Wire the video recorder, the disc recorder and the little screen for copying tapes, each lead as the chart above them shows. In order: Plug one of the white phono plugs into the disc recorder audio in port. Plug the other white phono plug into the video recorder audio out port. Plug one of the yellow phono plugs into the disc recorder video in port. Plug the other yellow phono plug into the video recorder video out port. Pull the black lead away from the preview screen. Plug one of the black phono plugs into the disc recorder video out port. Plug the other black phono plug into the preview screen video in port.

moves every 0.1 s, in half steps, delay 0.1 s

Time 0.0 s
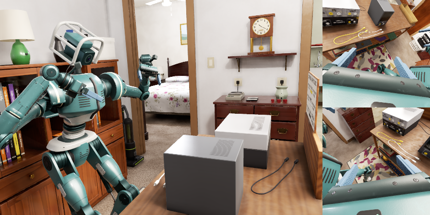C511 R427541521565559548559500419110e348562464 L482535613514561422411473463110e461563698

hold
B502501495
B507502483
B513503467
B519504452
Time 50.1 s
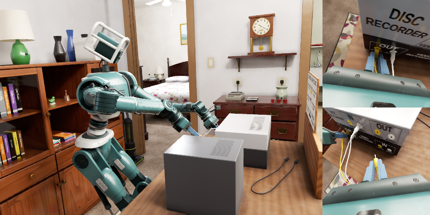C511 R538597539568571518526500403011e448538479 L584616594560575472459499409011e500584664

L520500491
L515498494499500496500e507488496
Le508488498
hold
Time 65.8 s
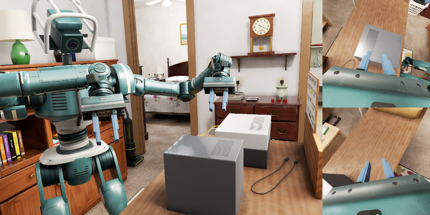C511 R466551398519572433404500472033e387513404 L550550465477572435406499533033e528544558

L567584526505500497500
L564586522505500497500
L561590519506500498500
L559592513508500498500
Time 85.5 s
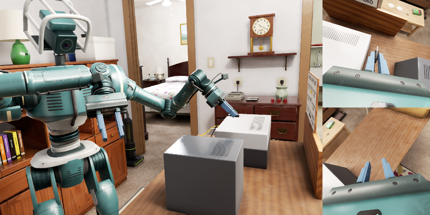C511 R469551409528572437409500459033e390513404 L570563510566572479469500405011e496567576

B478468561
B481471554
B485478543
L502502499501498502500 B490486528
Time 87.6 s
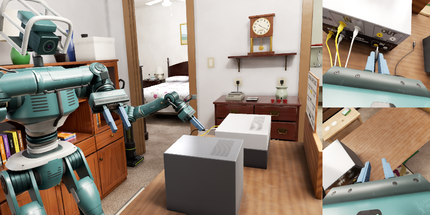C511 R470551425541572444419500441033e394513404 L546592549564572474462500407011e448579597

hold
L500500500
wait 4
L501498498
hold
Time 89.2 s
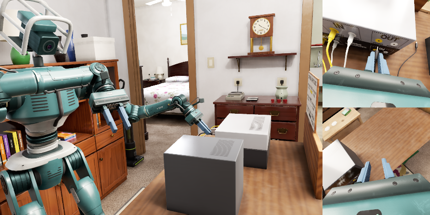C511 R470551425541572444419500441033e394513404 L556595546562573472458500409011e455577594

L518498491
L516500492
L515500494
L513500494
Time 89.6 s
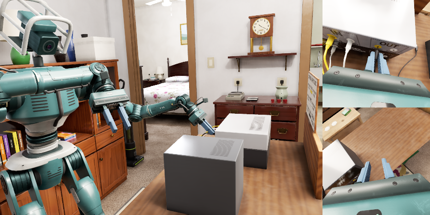C511 R470551425541572444419500441033e394513404 L559595544562573472458500409011e459575592

hold
hold
hold
hold
L508500498
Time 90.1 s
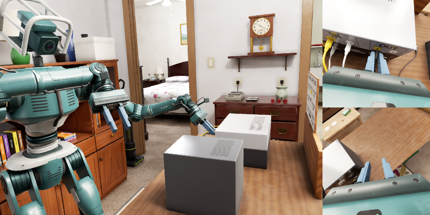C511 R470551425541572444419500441033e394513404 L560594544562573471458500409011e461575591

L513500494
L517500493
L521500492
L521500492
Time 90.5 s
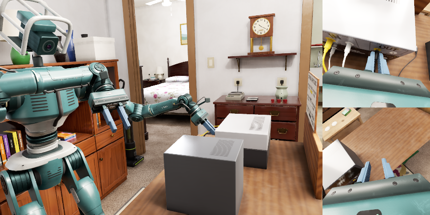C511 R470551425541572444419500441033e394513404 L561594543562574472458500409011e462574590

L515500496
L515498496
hold
L510498497
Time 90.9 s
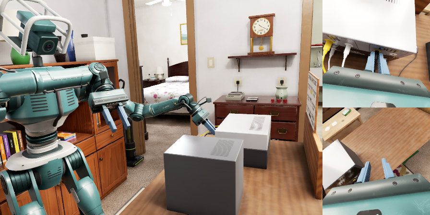C511 R470551425541572444419500441033e394513404 L562594543561574472458500409011e463574589

L506498498
L502498501
L499498502
hold
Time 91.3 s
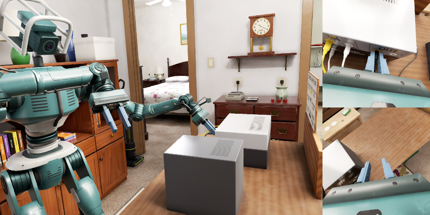C511 R470551425541572444419500441033e394513404 L562595543562573472458500409011e463574589

L498498501
hold
hold
L498498501500500500522
hold
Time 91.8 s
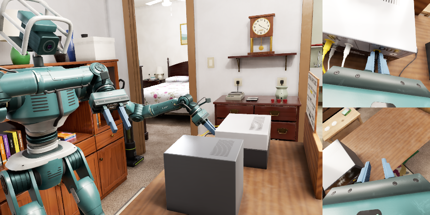C511 R470551425541572444419500441033e394513404 L562595543562573471458500409011e462575590

hold
hold
hold
hold
L491486504
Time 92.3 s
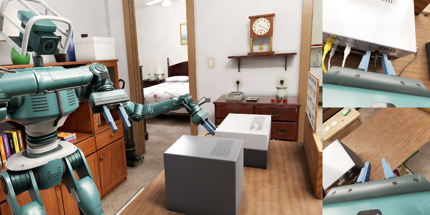C511 R470551425541572444419500441033e394513404 L562594543562573472458500409033e462574590

L474462511
L454440521
L434432526e468494535
L430456502500502500500
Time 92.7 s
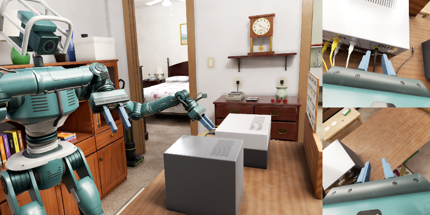C511 R470551425541572444419500441033e394513404 L557587546563573472458500409033e459573594

L439500458501506502500
L456534421501508502500
L471544404500508500500
L479534398498508501500
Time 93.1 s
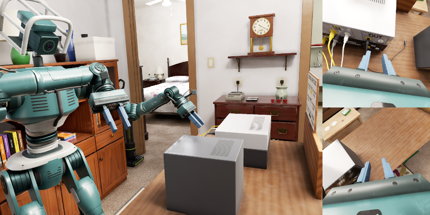C511 R470551425541572444419500441033e394513404 L544585539561573470455501411033e455576596

L482514393498510501500
L489502389500512500500
L502502390499514498500
L520516397498518499500e536514426
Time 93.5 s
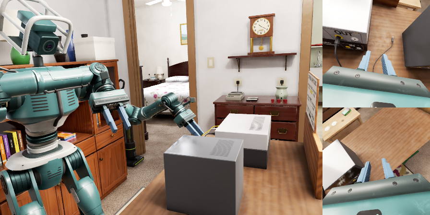C511 R470551425541572444419500441033e394513404 L540589516559573466449501414033e461579586

L537534405498520501500
L546548415500520500500
L548556423499520498500
L543554437499518498500
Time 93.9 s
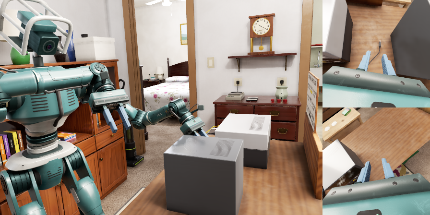C511 R470551425541572444419500441033e394513404 L547595495554573458438500421033e468581570

L537546453499514498500
L525530471499508498500
L511514489498504501500
hold
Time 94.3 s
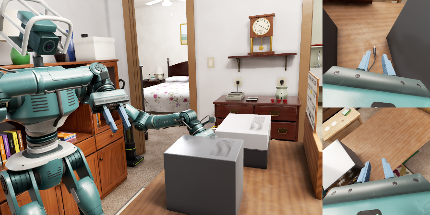C511 R470551425541572444419500441033e394513404 L555605484550572452430501428033e472580559

L501502504500500500500
L501502502
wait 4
L498502501
hold
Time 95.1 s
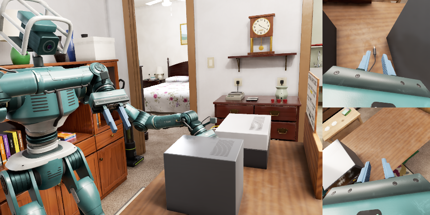C511 R470551425541572444419500441033e394513404 L555605484550572452430500429033e472580559

hold
hold
L511520493
L521540484500498500500
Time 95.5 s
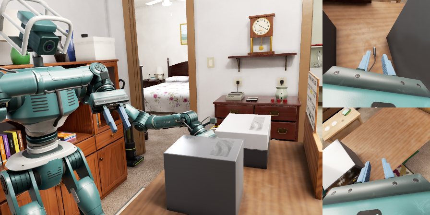C511 R470551425541572444419500441033e394513404 L555606484550572452430500429033e471580559

L525548479
L524546481499498498500
L517542485
L512536491
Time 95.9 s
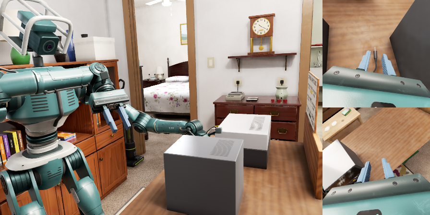C511 R470551425541572444419500441033e394513404 L560616480550572452431500428033e472580553

L509530494
L505524495
hold
L500504500
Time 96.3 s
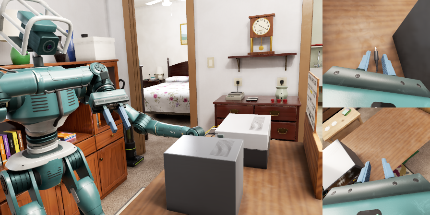C511 R470551425541572444419500441033e394513404 L561621479551572452431500428033e472580549

hold
L500504500501498502467
hold
L501504502500500500500
L503504503
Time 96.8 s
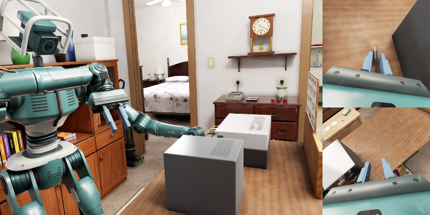C511 R470551425541572444419500441033e394513404 L561622478550572452431500427016e472580548

hold
hold
L501488504
L498456509e501498512
L508424506
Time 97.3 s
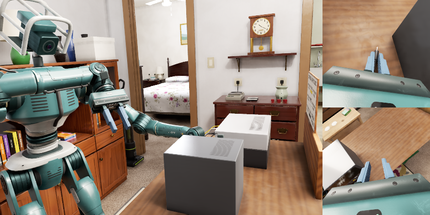C511 R470551425541572444419500441033e394513404 L561621479550572452431500427011e472580549

L530410503
L551408499500502500500
L561412496
L556408493
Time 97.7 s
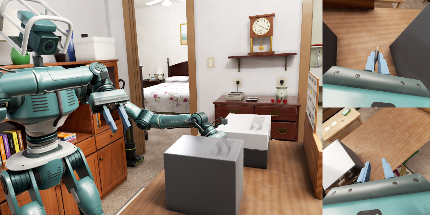C511 R470551425541572444419500441033e394513404 L567603480550572452431500428011e478574548

L543402491
L518398491500498500500
L485400491500494500500e512478497
L455408493500492500500e501502510
